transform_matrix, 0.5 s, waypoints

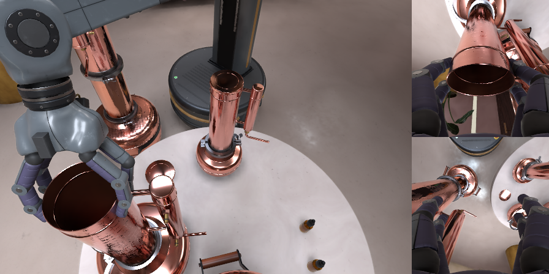R 535 24 572, 0 0 -100, 0 100 0, 151, tips 22 -87 176, 22 87 176, -22 87 176, -22 -87 176. L 917 473 521, 29 31 -90, -72 69 1, 105, tips 23 63 176, 22 -62 176, -22 -59 176, -22 60 176. Camera 891 714 921, -42 -38 -82, -68 74 1
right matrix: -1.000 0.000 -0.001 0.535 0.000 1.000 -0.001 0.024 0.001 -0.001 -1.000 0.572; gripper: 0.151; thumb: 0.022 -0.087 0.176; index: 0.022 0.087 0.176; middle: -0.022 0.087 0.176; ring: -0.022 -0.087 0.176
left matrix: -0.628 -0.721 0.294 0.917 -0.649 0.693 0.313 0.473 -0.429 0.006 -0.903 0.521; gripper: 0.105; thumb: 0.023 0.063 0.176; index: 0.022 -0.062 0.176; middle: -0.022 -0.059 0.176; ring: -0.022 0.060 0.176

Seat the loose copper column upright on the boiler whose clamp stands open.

right matrix: -1.000 -0.001 0.001 0.534 -0.001 1.000 0.000 0.024 -0.001 0.000 -1.000 0.572
left matrix: -0.632 -0.720 0.287 0.914 -0.645 0.694 0.320 0.472 -0.429 0.017 -0.903 0.523; gripper: 0.115; thumb: 0.023 0.069 0.176; index: 0.022 -0.068 0.176; middle: -0.022 -0.065 0.176; ring: -0.022 0.066 0.176
